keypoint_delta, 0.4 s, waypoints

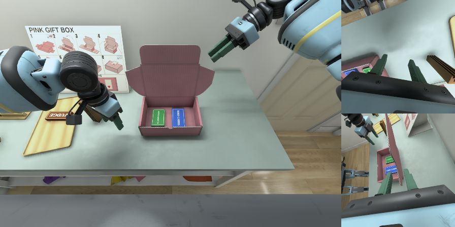R 149 236 431, -70 70 -10, -2 12 99, 32. L -206 385 252, -1 100 0, -87 -1 50, 58. Base. Head 0 53. Camera 1285, 0 80 60, 100 0 0

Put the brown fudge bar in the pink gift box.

R500500500 L407505485517502517484500477 B500500500
